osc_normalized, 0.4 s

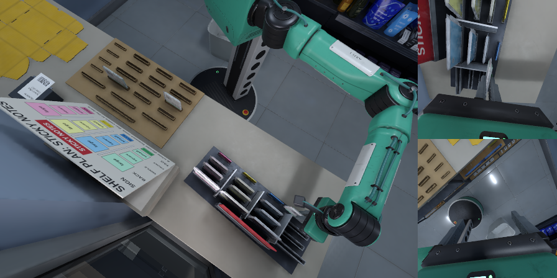R 377 -439 340, 0 0 -100, 0 -100 0, 110. L 312 800 151, 0 -1 -100, -94 -33 0, 7. Base. Camera 591 595 795, -23 -24 -94, -86 51 8

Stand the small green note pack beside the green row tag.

[0.001, 0.002, 0.001, 0.000, 0.000, 0.000, -1.00, -0.055, 0.364, -0.165, 0.000, 0.000, 0.000, 1.00, 0.000, 0.000, 0.000]
